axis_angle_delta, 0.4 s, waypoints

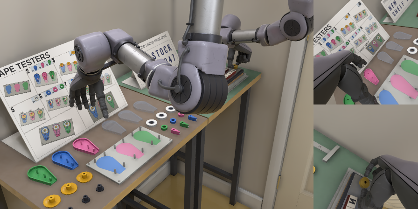R 340 -394 46, -3 12 -99, -4 -99 -12, 19, tips 15 23 108, 23 69 110, 5 44 68, -11 40 60, -27 38 55. L 338 334 167, -19 1 -98, -96 21 19, 96, tips 15 12 123, 26 -105 124, 5 -106 125, -16 -106 122, -40 -102 103. Base. Camera -419 839 708, 61 -60 -51, -71 -70 -2

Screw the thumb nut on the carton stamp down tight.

right position: 0.1 -0.4 0.0; rotation: -0.04 -0.04 1.00 49.6; gripper: 1.9; thumb: 0.1 0.0 0.1; index: 0.0 0.0 0.0; middle: 0.0 0.0 0.7; ring: 0.0 0.0 0.5; little: 0.0 0.0 0.3
left position: 0.0 0.0 0.0
base: 0.0 0.0 0.0
